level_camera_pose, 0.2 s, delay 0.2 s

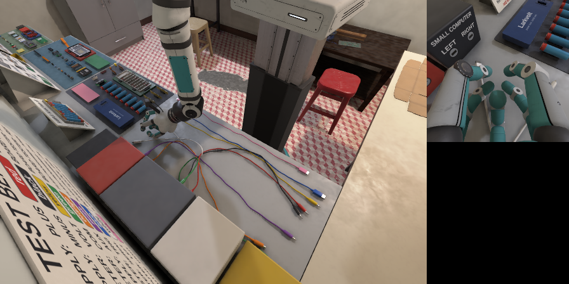R -283 623 537, -79 60 11, 56 64 52, 27, tips 0 -29 146, 28 -9 147, 9 11 147, 12 -17 93, -14 -4 146. Base. Camera 669, -2 80 60, 100 3 0
R429656384421560511556564552027t500500500i500500500m500500500r500500500l500500500 B500500500

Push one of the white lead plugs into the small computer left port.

R424658377419558492541566563027m500500499
